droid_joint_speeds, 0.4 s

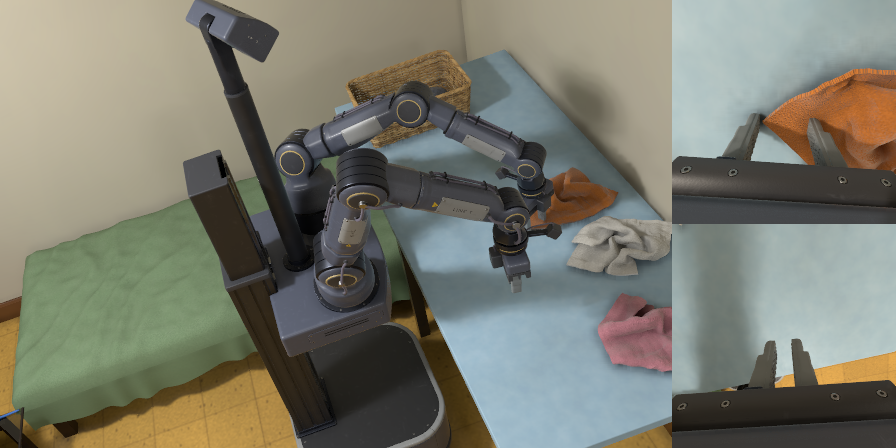R joints 14 14 -4 105 -22 56 4, 400 -364 973, 1 0 -100, -17 -99 0, 16. L joints -28 78 -3 51 -19 61 155, 581 -79 814, 3 2 -100, 89 45 4, 52. Torso joints 516. Base. Camera 19 -1312 2201, 4 73 -68, 94 -25 -22

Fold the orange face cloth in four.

[0.00, 0.00, 0.00, 0.00, 0.00, 0.00, 0.00, 0.85, 0.01, 0.00, 0.00, -0.01, 0.00, -0.01, -0.01, 0.59, 0.000, 0.000, 0.000, 0.000]
